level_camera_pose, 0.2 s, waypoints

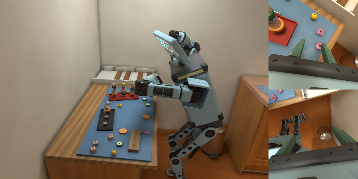R 361 566 1831, 0 100 0, 9 0 100, 110. L 147 795 1587, -23 71 67, 95 0 32, 50. Base. Camera 1761, 1 45 89, 100 -2 0
R590641708500600500509500600110 L537699647477571567595500532050 B500500500

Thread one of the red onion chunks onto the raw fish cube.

L543702652484571569597499524050
